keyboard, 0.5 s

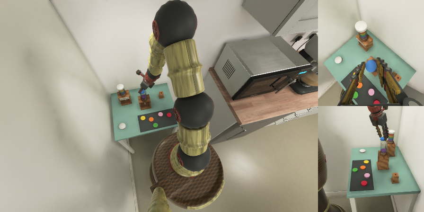R -129 818 582, -37 91 21, 49 0 87, 37. Camera 1086, 0 88 47, 100 0 0

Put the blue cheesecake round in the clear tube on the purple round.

> d4 f6 w8 x1
